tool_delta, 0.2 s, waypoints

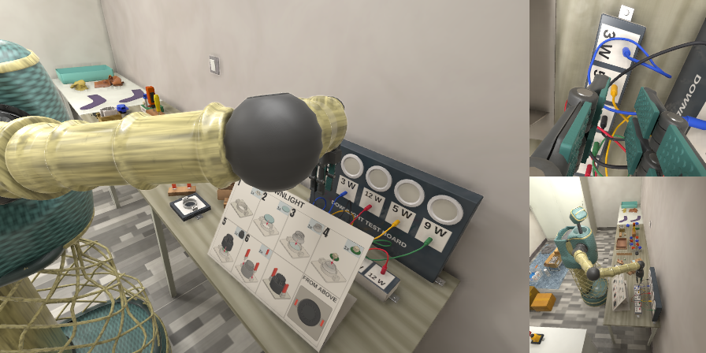R 196 476 721, 5 100 -7, 76 1 64, 26. Base. Camera 685, 2 53 85, 100 -4 0

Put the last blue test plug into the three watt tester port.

R548503495499500500508 B500500500
